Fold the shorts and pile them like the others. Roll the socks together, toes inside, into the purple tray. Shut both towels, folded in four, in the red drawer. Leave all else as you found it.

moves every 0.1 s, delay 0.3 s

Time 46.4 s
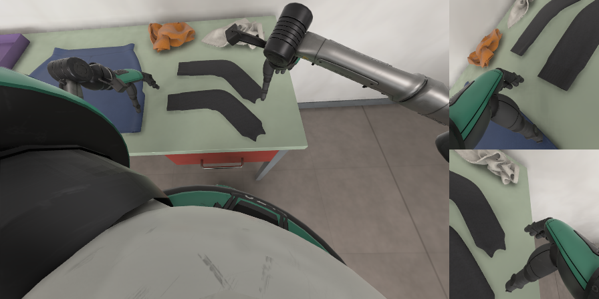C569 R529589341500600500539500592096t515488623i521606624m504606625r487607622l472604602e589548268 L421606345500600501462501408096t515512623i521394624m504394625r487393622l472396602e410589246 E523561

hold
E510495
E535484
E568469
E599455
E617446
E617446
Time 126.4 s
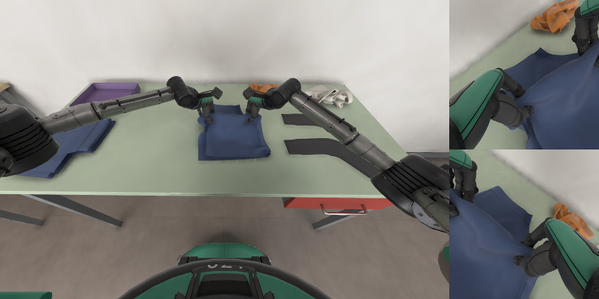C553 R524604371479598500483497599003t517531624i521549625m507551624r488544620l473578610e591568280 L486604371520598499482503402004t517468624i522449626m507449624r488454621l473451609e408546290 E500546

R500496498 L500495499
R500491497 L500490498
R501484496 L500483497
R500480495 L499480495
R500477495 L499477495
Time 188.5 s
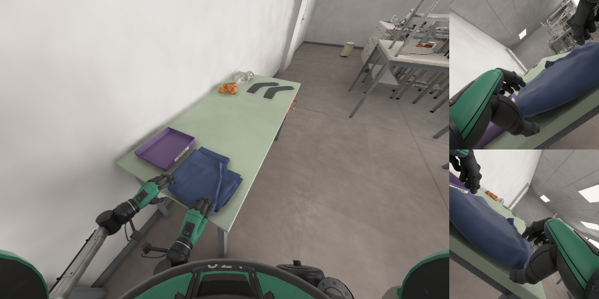C547 R476650308527574562523432570068t515505625i521588626m504589626r488589621l472590609e537603248 L438649331539573556453569445076t515499624i521408626m504407625r487407621l472406607e412598216 E500546

Re503504504 Le496502499
R500499500e504509505 Le494505497
Re505515505 L500500500e493510496
Re506519504 Le491511495
Re507521504 Le490512495
R501498501e506521505 Le490513495
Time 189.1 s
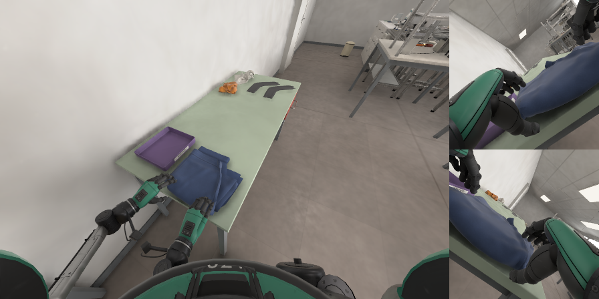C547 R476649308526574562523433570068t515505625i521588626m504589626r488589621l472590609e538604249 L438648331539573556453569445076t515499624i521408626m504407625r487407621l472406607e411598216 E500546

Re505521505 Le490512496
R500499500e504519505 Le491511497
R500500500e503516504 L500500500e493509497
R500500500e502512503 Le495507499
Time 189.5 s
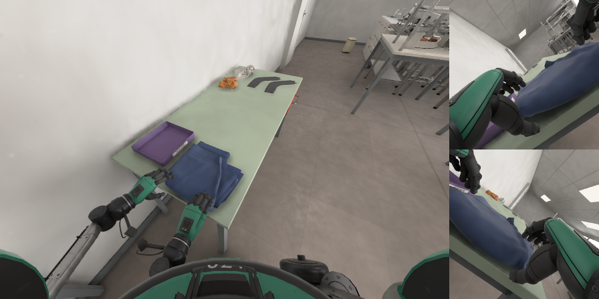C548 R476640307527574562523433570068t515505625i521588626m504589626r488589621l472590609e541603249 L438639329539573556453568445076t515499624i521408626m504407625r487407621l472406607e407594212 E500546

Re501507502 L500500500
hold
hold
R499501500502499500500 L499501499502500498500
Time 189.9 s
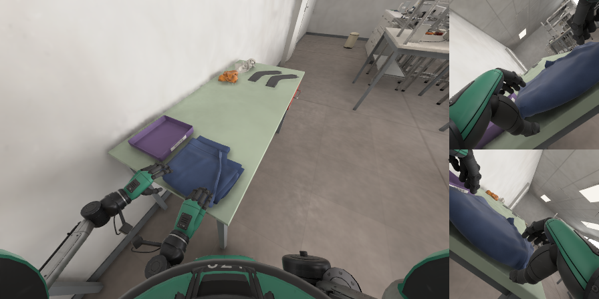C549 R476633305527574562523433570068t515505625i521588626m504589626r488589621l472590609e542603249 L438632328540573556453569445076t515499624i521408626m504407625r487407621l472406607e404591209 E500546

R498501500504497500500e501501494 L497501498505500495500
R498501501506496500500e503503491 L495501496509500491500
R497501501507495500500 L495501495512500489500
R496502501508494499500 L494502494514500488500
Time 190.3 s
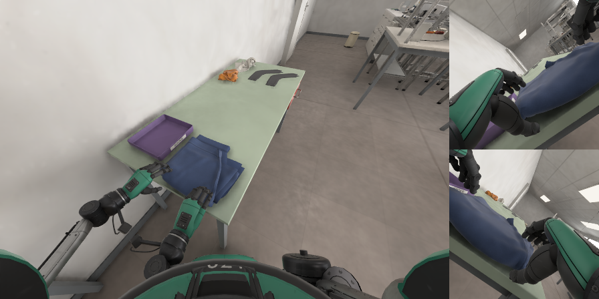C549 R476632305527574562523432570068t515505625i521588626m504589626r488589621l472590609e542603249 L438631328540572556453569445076t515499624i521408626m504407625r487407621l472406607e405591208 E500546

R496501501508493499500e504501498 L494502495514500487500
R497501501508494500500e505502495 L494502495513500488500
R497501501507495500500 L495501496512500489500
R497501501506496500500 L496501497509500492500
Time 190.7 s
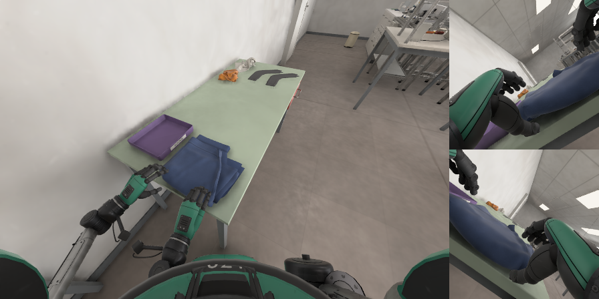C549 R474632306522566571517425564068t515505625i521588626m504589626r488589621l472590609e543603248 L436631326549555567464583458076t515499624i521407626m504407625r487407621l472406607e416598209 E500546

R498500501504497500500 L497501498506500494500
R499500500502498500500
L500500500501500499500
hold
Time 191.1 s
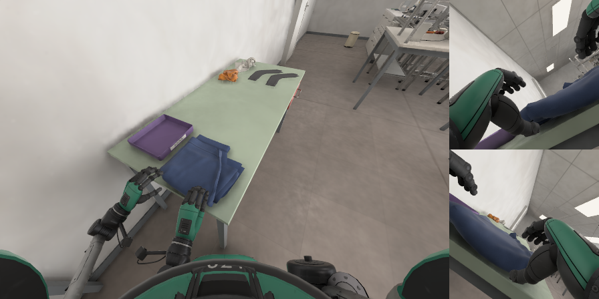C549 R473632306517559579512419557068t515505625i521588626m504589626r488589621l472590609e545604247 L434630324557535575478594473076t515499624i521407626m504407625r487407621l472406607e423601214 E500546

hold
hold
hold
L499501499
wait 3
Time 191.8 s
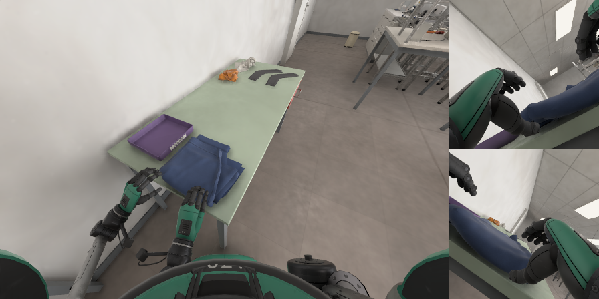C549 R472632306515557581511418556068t515505625i521588626m504589626r488589621l472590609e545604247 L433630324557531576481595476076t515499624i521407626m504407625r487407621l472406607e424602215 E500546

L501501502
L502502503
L503503504
L503503505
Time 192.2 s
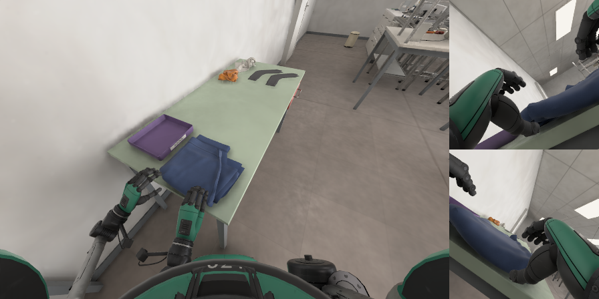C549 R472632306515557581511418556068t515505625i521588626m504589626r488589621l472590609e545604247 L433631324557531576481595476076t515499624i521407626m504407625r487407621l472406607e424602215 E500546

L503503506
L504503507
L504502507
L504500507
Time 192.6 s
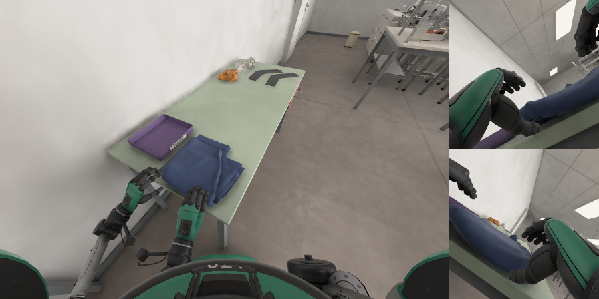C549 R472632306515557581511418556068t515505625i521588626m504589626r488589621l472590609e545604247 L434632325557531576481595476076t515499624i521407626m504407625r487407621l472406607e424602217 E500546

L504500507
L504500507
L504500507
L504499507
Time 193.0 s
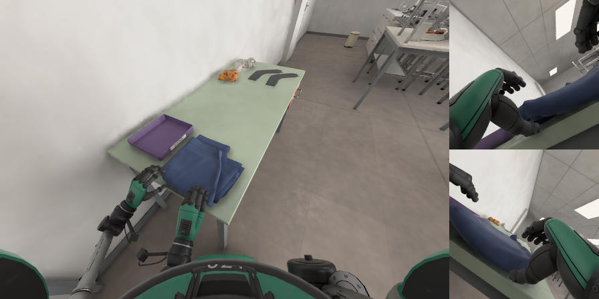C549 R472632306515557581511418556068t515505625i521588626m504589626r488589621l472590609e545604247 L436633329557531576481595476076t515499624i521407626m504407625r487407621l472406607e425603219 E500546

L503500505
L502500503
hold
hold
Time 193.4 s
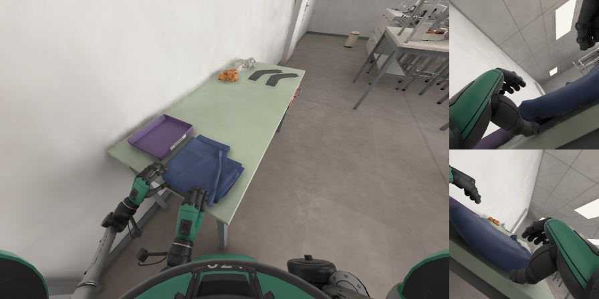C549 R472632306515557581511418556068t515505625i521588626m504589626r488589621l472590609e545604247 L437633331557531576481595476076t515499624i521407626m504407625r487407621l472406607e426604222 E500546

hold
L501500503
L503500505
L504499506
L504499506
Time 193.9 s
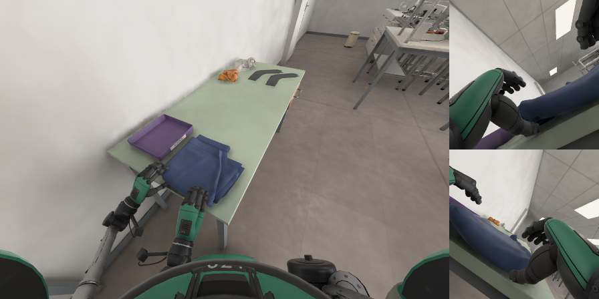C549 R472632306515557581511418556068t515505625i521588626m504589626r488589621l472590609e545604247 L438633332557531576481595476076t515499624i521407626m504407625r487407621l472406607e426604222 E500546

L503499506
L503499506e497499504
hold
hold
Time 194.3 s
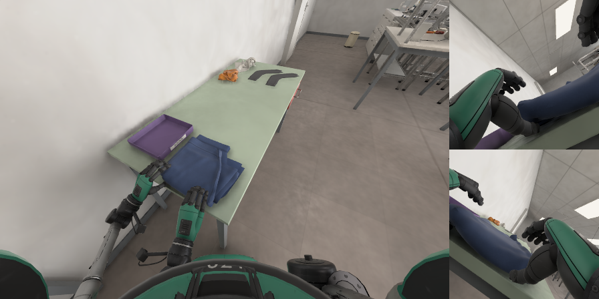C549 R472632306515557581511418556068t515505625i521588626m504589626r488589621l472590609e545604247 L439633334557531576481595476076t515499624i521407626m504407625r487407621l472406607e427604224 E500546

L500500500
hold
Lt500497500i500502500m500503500r500503500l500508502
Lt500495500i500504500m500505500r500505500l500510502
L500500500t500495500i500504500m500505500r500505500l500509501
Lt500495500i500504500m500505500r500505500l500506500
